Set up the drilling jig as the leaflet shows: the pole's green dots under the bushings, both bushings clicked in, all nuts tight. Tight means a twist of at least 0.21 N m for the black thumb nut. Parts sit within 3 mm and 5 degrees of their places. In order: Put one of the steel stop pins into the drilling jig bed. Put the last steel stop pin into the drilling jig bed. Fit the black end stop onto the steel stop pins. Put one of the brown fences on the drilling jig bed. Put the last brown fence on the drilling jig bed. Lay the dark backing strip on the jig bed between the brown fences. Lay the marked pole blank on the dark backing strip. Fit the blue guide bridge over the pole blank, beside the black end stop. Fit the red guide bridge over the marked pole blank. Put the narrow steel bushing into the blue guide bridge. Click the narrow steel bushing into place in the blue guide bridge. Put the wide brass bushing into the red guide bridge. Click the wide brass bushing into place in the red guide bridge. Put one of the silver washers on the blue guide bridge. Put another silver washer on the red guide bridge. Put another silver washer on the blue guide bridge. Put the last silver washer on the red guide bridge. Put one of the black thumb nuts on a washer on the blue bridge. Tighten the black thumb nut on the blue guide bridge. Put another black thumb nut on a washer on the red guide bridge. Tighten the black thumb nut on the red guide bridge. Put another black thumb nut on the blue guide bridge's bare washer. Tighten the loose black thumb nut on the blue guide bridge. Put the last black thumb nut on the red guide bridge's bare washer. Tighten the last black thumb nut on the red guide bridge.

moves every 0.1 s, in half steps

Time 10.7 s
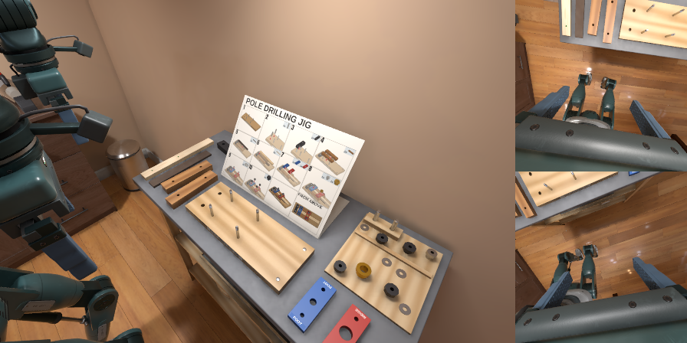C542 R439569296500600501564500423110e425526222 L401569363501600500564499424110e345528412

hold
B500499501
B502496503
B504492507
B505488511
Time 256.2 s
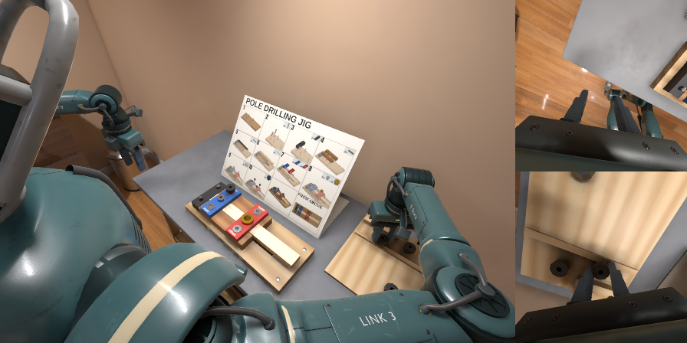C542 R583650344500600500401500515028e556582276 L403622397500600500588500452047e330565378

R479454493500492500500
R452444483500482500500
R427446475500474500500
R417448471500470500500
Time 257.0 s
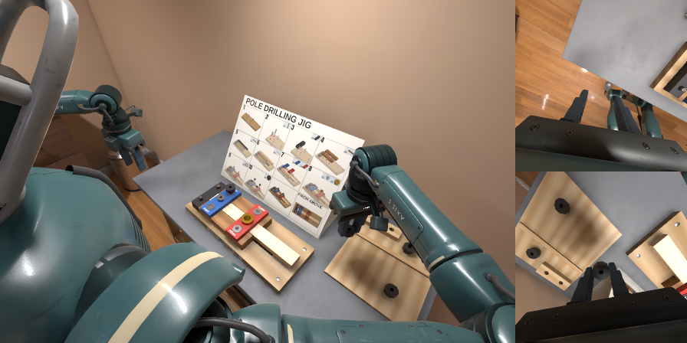C542 R550629337501600500403501474028e558575262 L403622397500600500588500452047e330565378

R402478522500466502500
R406488534498468500500e497498560
R406496545500468500500e493500572
R408498549500468500500e488504577
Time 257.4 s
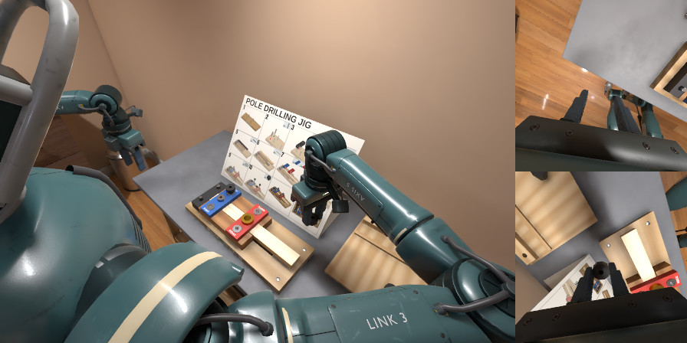C542 R532626344501600500412501453028e557575274 L403622397500600500588500452047e330565378

R408500547500468500500e482506582
R410500547500470500500e478504580
R410500549500470502500
R410500549500470502500
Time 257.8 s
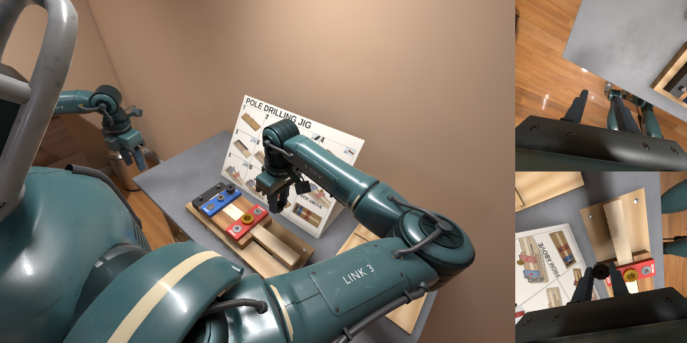C542 R509626357500600499427500431028e552576293 L403622397500600500588500452047e330565378

R415504544502472500500
R441518531502480500500
R467530517500488500500
R487522506
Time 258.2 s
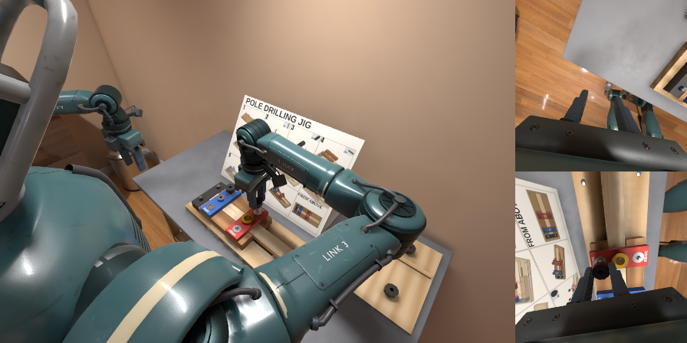C542 R497631363501600500437500422028e545578306 L403622397500600500588500452047e330565378

hold
hold
hold
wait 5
R502510502
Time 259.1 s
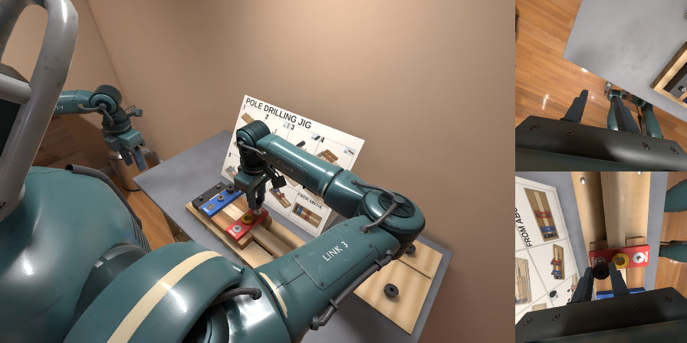C542 R497631363500600500437500422028e545579306 L403622397500600500588500452047e330565378

R502518502498500500500
R500518502
R500512502
R500508500
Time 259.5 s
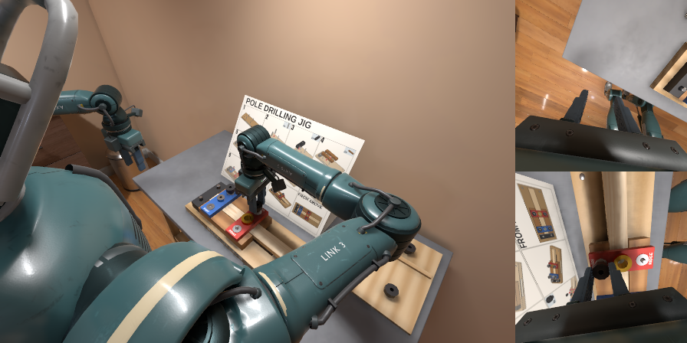C542 R497635363501600499437500422028e544580306 L403622397500600500588500452047e330565378

R500508500
hold
hold
R500502500500542498500
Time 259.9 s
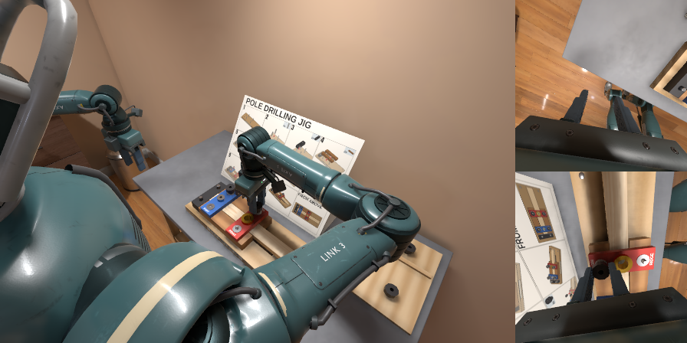C542 R497635363501600499434500425028e544580306 L403622397500600500588500452047e330565378

R500502500500584498500
R500502500500598498500
R500502500502600498500
R500502500502602498500
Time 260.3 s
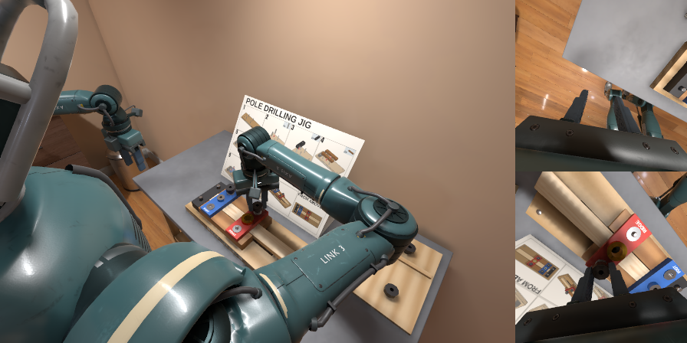C542 R498635363501600499401501490028e544582306 L403622397500600500588500452047e330565378

R500502500500600498500
R500502500500600498500
R498502500500600498500e500504500
R498502500500600498500
